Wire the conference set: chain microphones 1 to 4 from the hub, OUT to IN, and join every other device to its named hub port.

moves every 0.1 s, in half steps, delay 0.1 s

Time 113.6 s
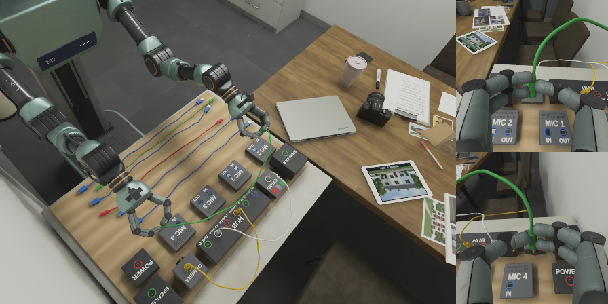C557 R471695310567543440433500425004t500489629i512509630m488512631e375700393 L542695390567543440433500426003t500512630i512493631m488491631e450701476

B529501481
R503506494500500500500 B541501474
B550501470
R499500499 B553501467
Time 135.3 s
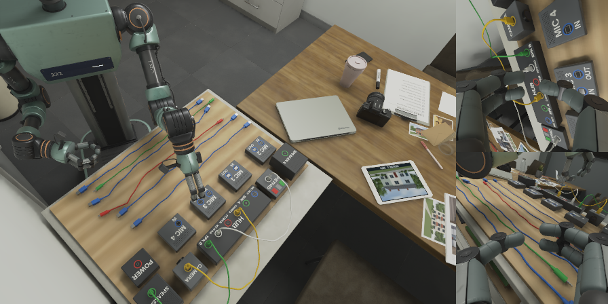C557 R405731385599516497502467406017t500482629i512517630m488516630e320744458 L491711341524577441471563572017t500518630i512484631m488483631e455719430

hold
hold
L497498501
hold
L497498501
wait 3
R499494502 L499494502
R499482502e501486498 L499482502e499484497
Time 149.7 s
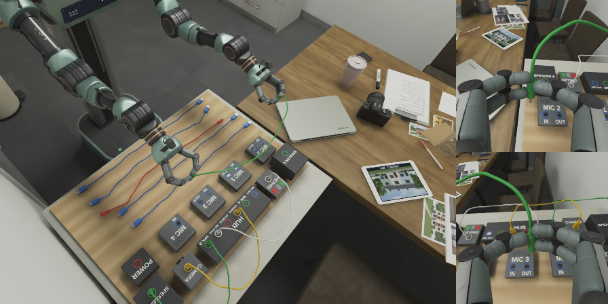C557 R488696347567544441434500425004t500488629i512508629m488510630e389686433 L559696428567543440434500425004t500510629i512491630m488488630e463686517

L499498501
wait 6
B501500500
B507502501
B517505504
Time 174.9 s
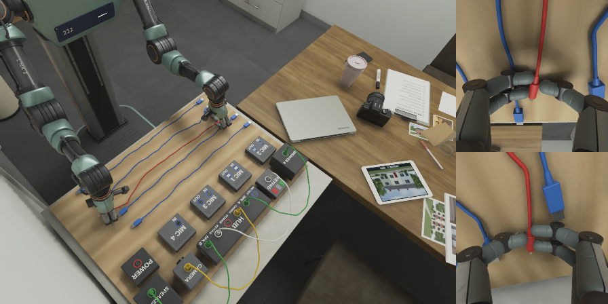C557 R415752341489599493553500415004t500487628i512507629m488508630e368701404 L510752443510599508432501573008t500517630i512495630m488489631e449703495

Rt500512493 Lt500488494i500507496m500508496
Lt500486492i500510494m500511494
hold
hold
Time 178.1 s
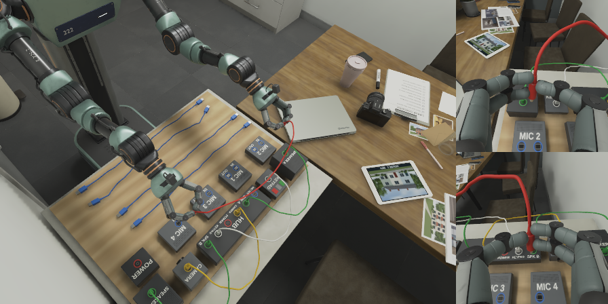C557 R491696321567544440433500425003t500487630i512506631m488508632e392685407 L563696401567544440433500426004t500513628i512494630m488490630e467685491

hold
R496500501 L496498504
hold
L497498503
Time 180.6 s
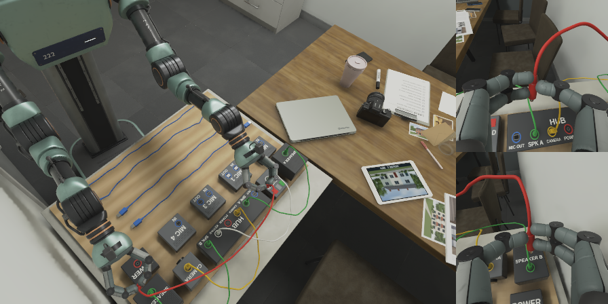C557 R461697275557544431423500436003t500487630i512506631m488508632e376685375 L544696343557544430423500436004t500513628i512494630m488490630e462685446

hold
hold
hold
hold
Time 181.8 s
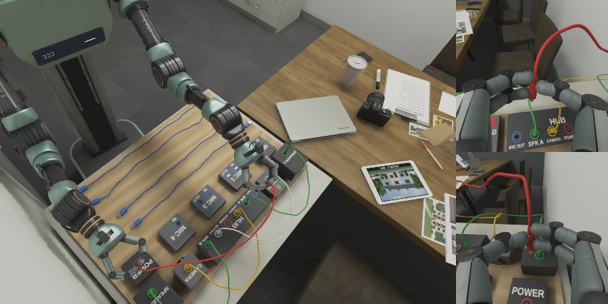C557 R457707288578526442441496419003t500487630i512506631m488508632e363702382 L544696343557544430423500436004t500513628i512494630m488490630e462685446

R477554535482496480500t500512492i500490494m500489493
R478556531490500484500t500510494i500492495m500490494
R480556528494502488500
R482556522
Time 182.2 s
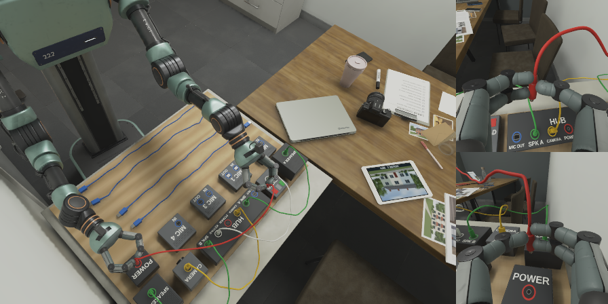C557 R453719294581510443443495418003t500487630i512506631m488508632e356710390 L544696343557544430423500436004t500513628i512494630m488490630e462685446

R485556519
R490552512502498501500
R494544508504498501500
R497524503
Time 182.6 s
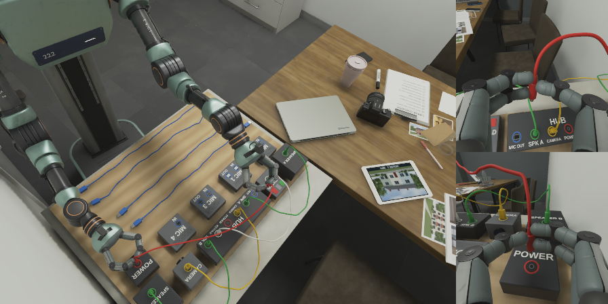C557 R450731297581509443443496418003t500487630i512506631m488508632e353712392 L544696343557544431423500436004t500513628i512494630m488490630e462685446

R497508503
hold
hold
hold
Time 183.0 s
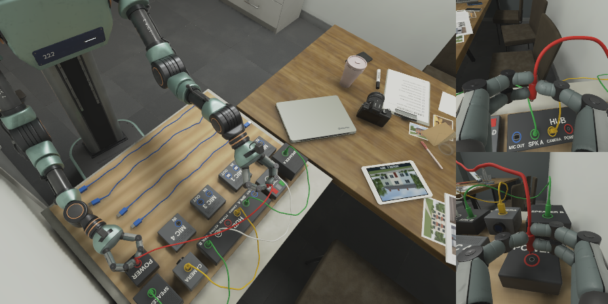C557 R450733297582510443443497418003t500487630i512506631m488508632e353712392 L544696343557544430423500436004t500513628i512494630m488490630e462685446

hold
R500494503
hold
R500494503
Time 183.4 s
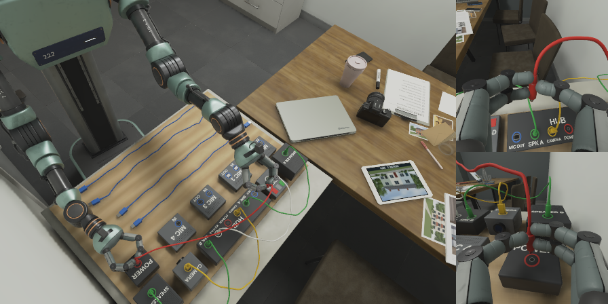C557 R450733297582510443443497418003t500487630i512506631m488508632e353712392 L544696343557544431423500436004t500513628i512494630m488490630e462685446

hold
hold
R496504502499498502500t500514491i500489493m500488492
R493510502497498500500m500487492
R493510502i500488493
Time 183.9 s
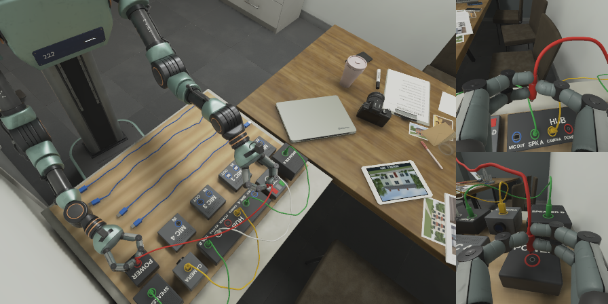C557 R450734297582510444444496417003t500487630i512506631m488508632e354712392 L544696343557544430423500436004t500513628i512494630m488490630e462685446

R496506502
R497504503
R497506503
R499508504
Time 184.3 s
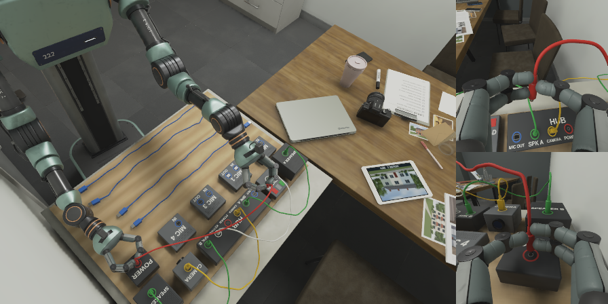C557 R450736297582509444444495417003t500487630i512506631m488508632e353712391 L544696343557544431423500436004t500513628i512494630m488490630e462685446

R499508502
R499506502
Rt500516489i500487492m500485491
Rt500518488i500486491m500484490
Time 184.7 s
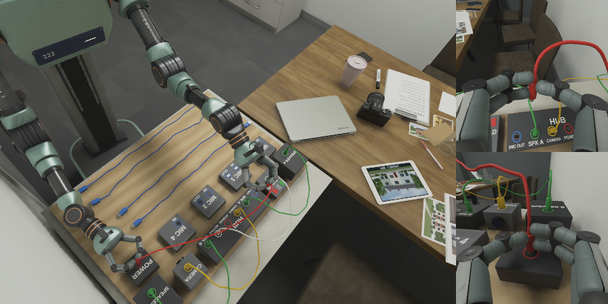C557 R450737297582509444444495417003t500487630i512506631m488508632e354711391 L544696344557544430423500436004t500513628i512494630m488490630e462685446

Rt500520486i500485490m500482489
R497504503
R497510503501500498500
R497516503i500484489
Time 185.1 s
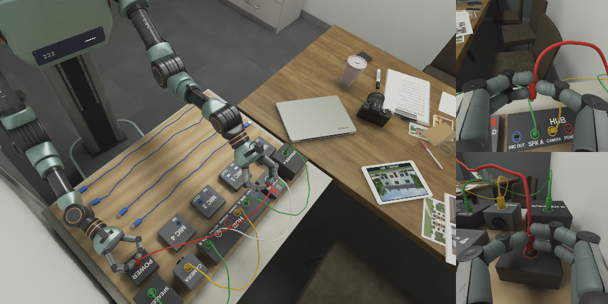C557 R450737297582509444444496417003t500487630i512506631m488508632e354711391 L544696344557544430423500436004t500513628i512494630m488490630e462685446

R496522502503500500500
R495528503503500503500
R495528503503502505500
R495534503505502507500
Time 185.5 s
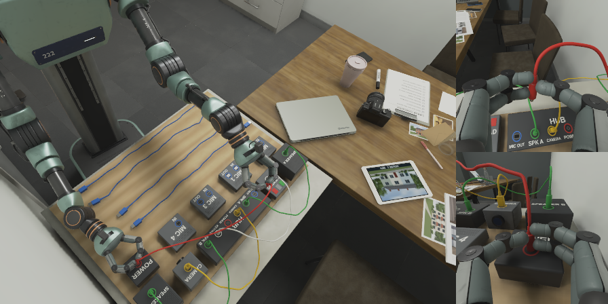C557 R450739297582509444444496417002t500487630i512506631m488508632e355710390 L544696344557543430423500436004t500513628i512494630m488490630e462685446

hold
R495534503
hold
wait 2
R495526503503500503500
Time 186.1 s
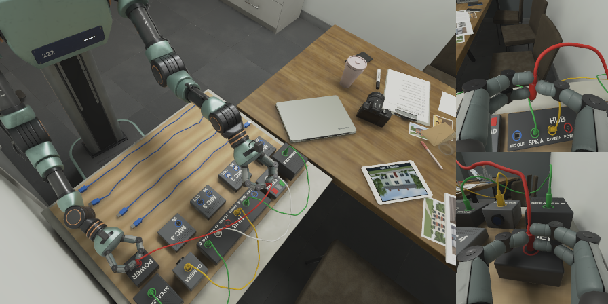C557 R450739297582510444444497417002t500487630i512506631m488508632e355710389 L544696344557543430423500436004t500513628i512494630m488490630e463684446

R495518503502500501500
R497510503498500499500
R497502503t500519486i500485490
R497500503498502499500t500514490i500491493m500488492
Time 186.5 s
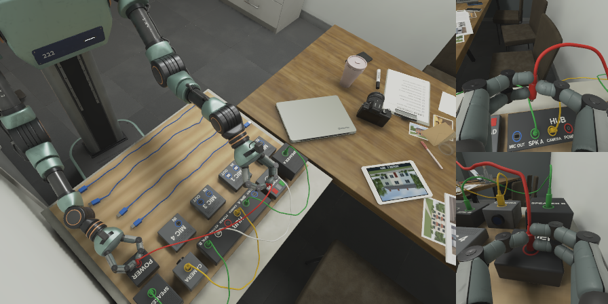C557 R450739297582509444444497417002t500487630i512506631m488508632e355710390 L544696344557544430423500436004t500513628i512494630m488490630e463685446

Rt500504496i500502497m500500496
R497500503t500496500i500510500m500508499
Rt500495500i500511500m500508499
Rt500494501i500509501m500508501
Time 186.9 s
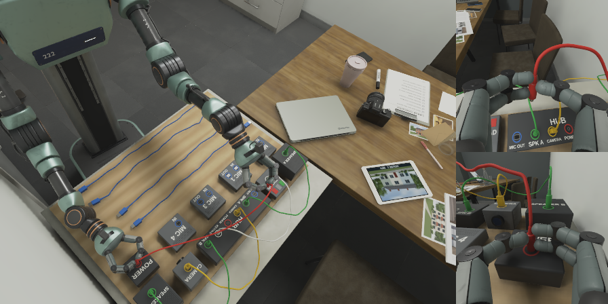C557 R450739297582508443444496418006t500487629i512509630m488511630e354711391 L544696344557544430423500436004t500513628i512494630m488490630e462685446

R497492503t500497500i500504500m500504500
R492490506t500499500i500501500m500501500
R487488510
R480488515
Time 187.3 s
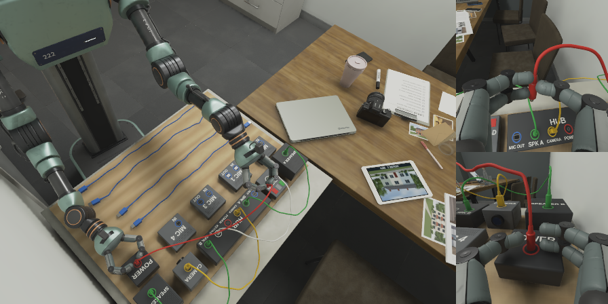C557 R449738298582508443443497418018t500482629i512517630m488517630e354712391 L544696343557544430423500436004t500513628i512494630m488490630e462685446

R477482522498498499500
R470454543488492496500
R467420566476484491500
R466406596469474493500
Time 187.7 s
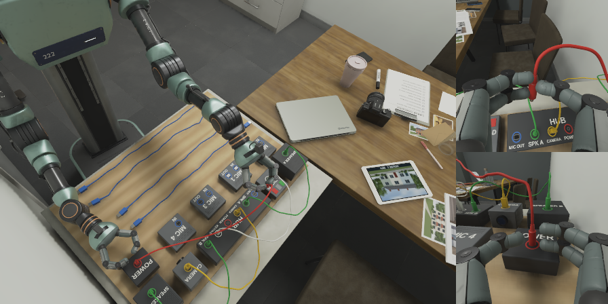C557 R444732304584504446446493416018t500482629i512517630m488517630e344717399 L544696343557544430423500436004t500513628i512494630m488490630e462685446

R470410615467466496500
R473422625469462500500
R475432632471458504500
R476442638472458508500
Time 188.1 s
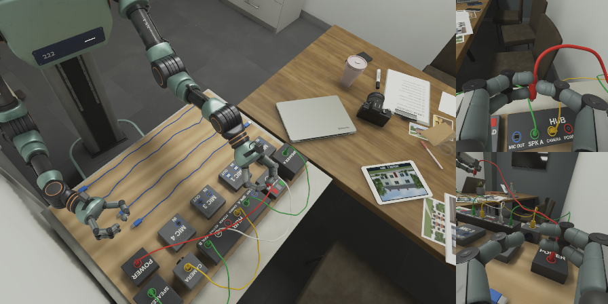C557 R439717324593494463463478410018t500482629i512517630m488517630e334721407 L544696343557544430423500436004t500513628i512494630m488490630e462685446

R476450640477458509500
R475458642481460510500
R475464645483462512500
R475474648490464512500
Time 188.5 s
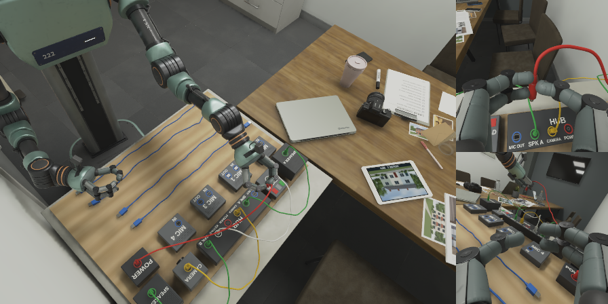C557 R434707352600497491491461408018t500482629i512517630m488517630e323722416 L544696343557544430423500436004t500513628i512494630m488490630e462685446

R476482646494464513500
R476494638501468514500
R478504624509470515500
R483518597512476517500
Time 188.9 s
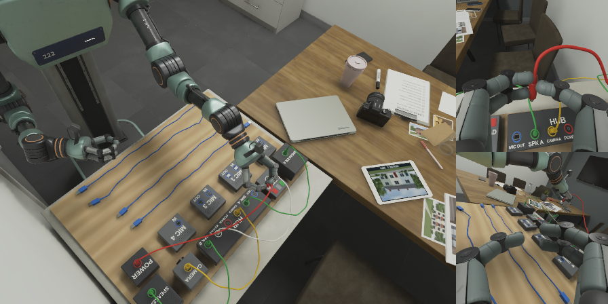C557 R428703381599507514515457411018t500482629i512517630m488517630e321722431 L544696343557544431423500436004t500513628i512494630m488490630e462685446

R488528568512482517500
R492522535507490511500
R497508513503494505500
hold
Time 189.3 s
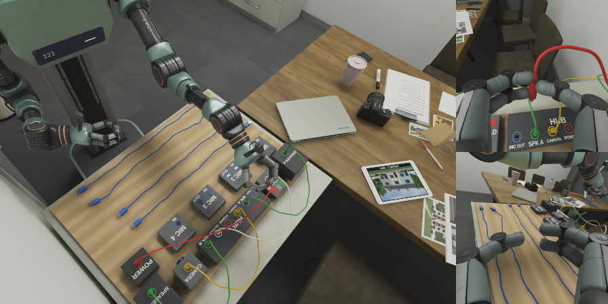C557 R426708396595516526530466411018t500482630i512517630m488517630e324721442 L544696343557544431423500436004t500513628i512494630m488490630e462685446

hold
hold
hold
R499500502
hold
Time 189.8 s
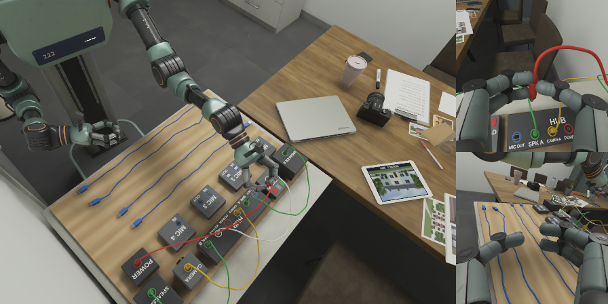C557 R426708396595516527531467411018t500482630i512517630m488517630e324721441 L544696343557544430423500436004t500513628i512494630m488490630e462685446

R499500502
R499500502
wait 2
B502499495
B508498481
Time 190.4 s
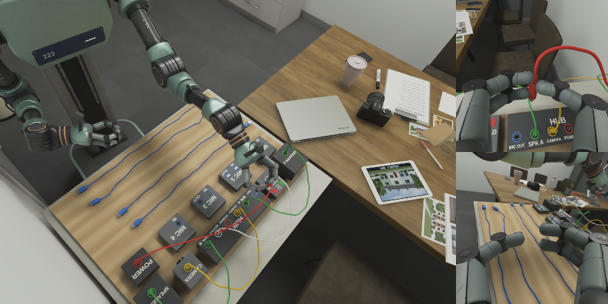C557 R426708396595516527531467411018t500482630i512517630m488517630e324721441 L544696343557544430423500436004t500513628i512494630m488490630e462685446

B516495463
B521493450
B521493450
B516495462
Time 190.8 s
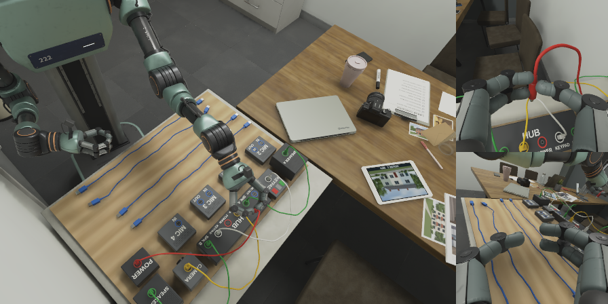C557 R418709381597516515520467408018t500482630i512517630m488517630e323721439 L529697314548544424416500447004t500513628i512494630m488490630e461684427

B508498482
hold
hold
hold
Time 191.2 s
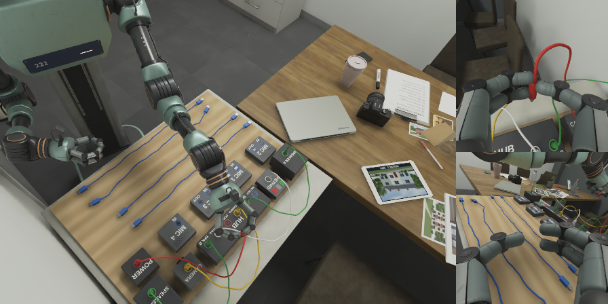C557 R416708379598516512517467407018t500482630i512517630m488517630e322721439 L525696308546543423414500449004t500513628i512494630m488490630e460685422

hold
hold
hold
hold
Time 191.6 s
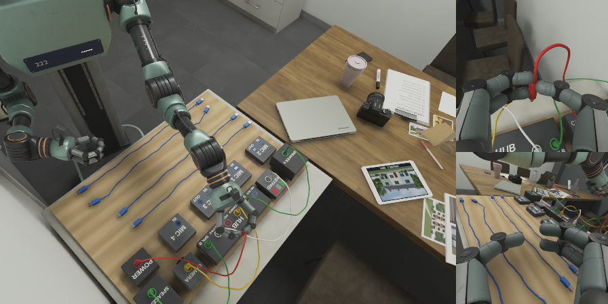C557 R416709378598516512517467407018t500482630i512517630m488517630e322721439 L525696308546544423414500449004t500513628i512494630m488490630e460685422

hold
hold
hold
L504514528497510494500
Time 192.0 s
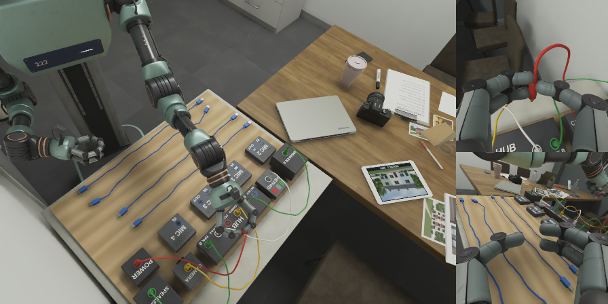C557 R416709379598516512517467407018t500482630i512517630m488517630e322721439 L525696308546544423414500449004t500513628i512494630m488490630e460685422

L508528553490522485500
L506546566481528477500
L498544559473528475500
L493540544473516479500
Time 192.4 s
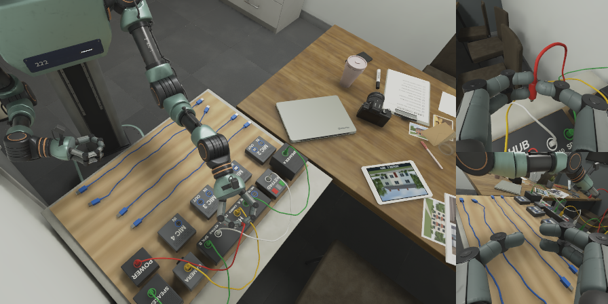C557 R416708379598516512517467407018t500482630i512517630m488517630e322721439 L526702317538532413408506462004t500513628i512494630m488490630e461695432

L491526527476504486500
L489518515478496490500
L490518513479494492500
L489518515481496493500
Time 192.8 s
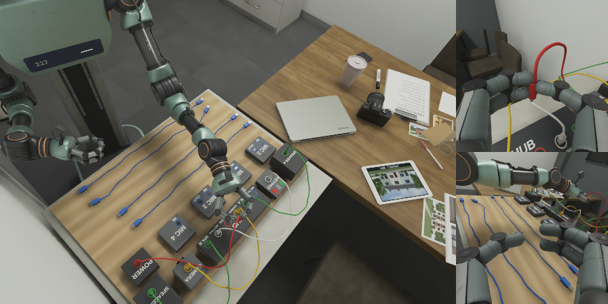C557 R416709379598516512517467407018t500482630i512517630m488517630e322721439 L524708322539512408408509462004t500513628i512494630m488490630e458706443

L490522517480492495500
L486536520477472500500
L480552523473454507500
L476548521482456510500
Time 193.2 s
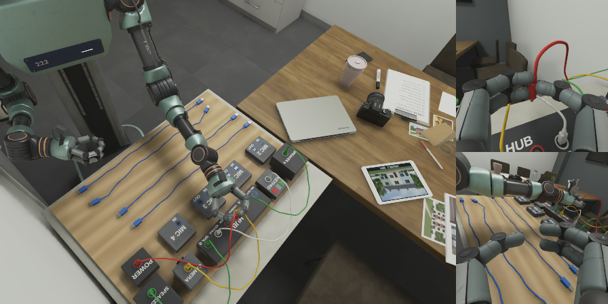C557 R416708379598516512517467407018t500482630i512517630m488517630e322721439 L523714326550499413414504450004t500513628i512494630m488490630e454708445

L483534513496470511500
L489532510505476512500
L491534511505478512500
L490540508509482512500
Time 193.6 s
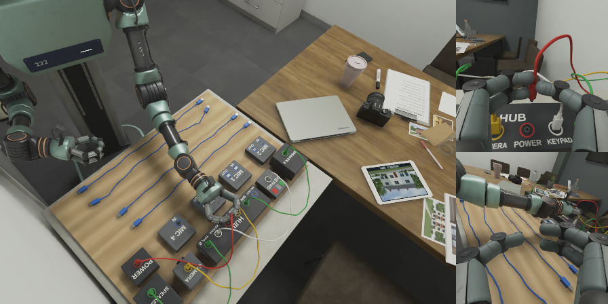C557 R416708379598516512517467407018t500482630i512517630m488517630e322721439 L520724329569502428428495431004t500513628i512494630m488490630e443710441

L491548507513486514500
L495534504512492512500
L496516502
hold
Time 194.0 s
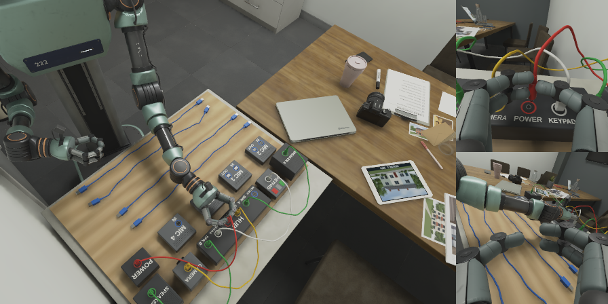C557 R416709379598516512517467407018t500482629i512517630m488517630e322721439 L519731330573512433433495426004t500513628i512494630m488490630e441709439

hold
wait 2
L502494501
hold
hold
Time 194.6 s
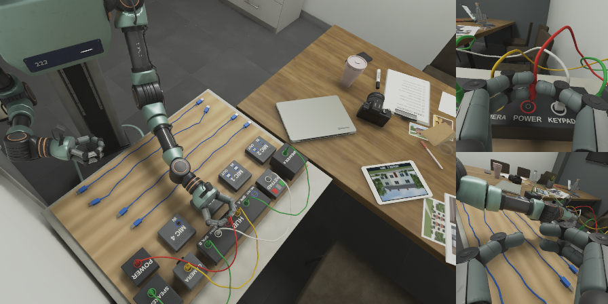C557 R416709379598516512517467407018t500482630i512517630m488517630e322721439 L519731330573512433433495426004t500513628i512494630m488490630e442709439

L499496502
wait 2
L500506504499500497500t500486492i500512493m500512493
L501514505t500483489i500515491m500515491
L503514506
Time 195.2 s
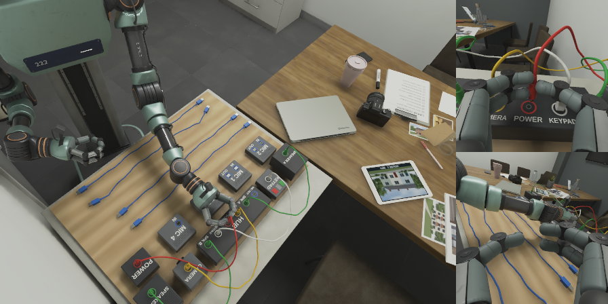C557 R416709379598516512517467407018t500482629i512517630m488517630e322721439 L519733330574511433433496426003t500513629i512494630m488490630e442709439

L502506504t500486491i500513493m500513493
L501506503t500487493i500512494m500511494
L501508503t500487492i500512493m500512494
L501510503
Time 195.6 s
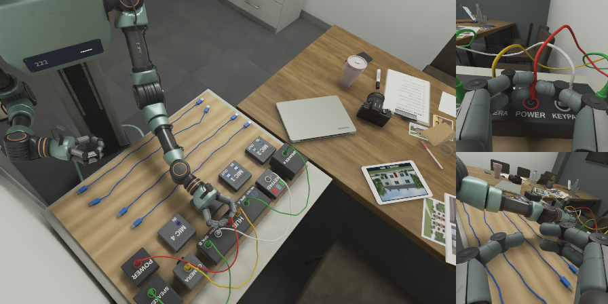C557 R416708379598516512517467407018t500482630i512517630m488517630e322721439 L520734330574511433433496426003t500513629i512495631m488491631e443708439

L499510502t500485491i500513492m500513493
Lt500483489i500514491m500514491
Lt500482487i500515489m500516490
Lt500481487i500516489
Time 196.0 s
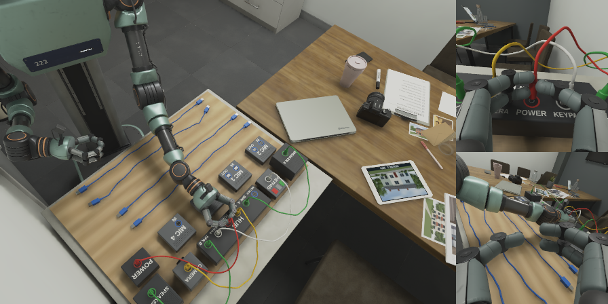C557 R416708379598516512517467407018t500482630i512517630m488517630e322721439 L520735331574511433433496425003t500513630i512495631m488491631e443708439

hold
L499508502
L501516503498500499500
L498524503498500496500
L498530503500502500500
